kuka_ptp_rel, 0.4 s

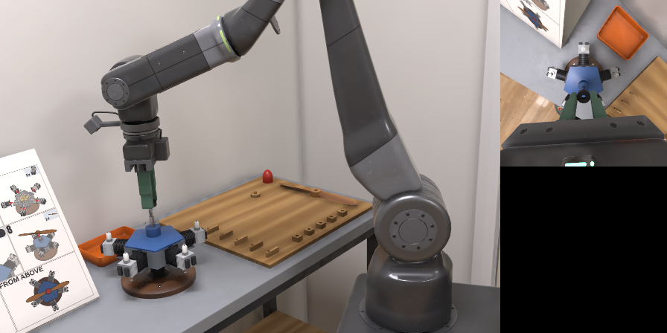R joints -11 26 85 0 68 -6, 527 22 989, 0 0 -100, 29 -96 0, 25. Torso joints 405. Base. Camera -26 988 1424, 32 -89 -33, -94 -32 -6

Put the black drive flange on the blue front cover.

PTP_REL {A1 -0.04, A2 0.22, A3 1.87, A4 -0.22, A5 -3.01, A6 0.14}
GRIP(0.6)
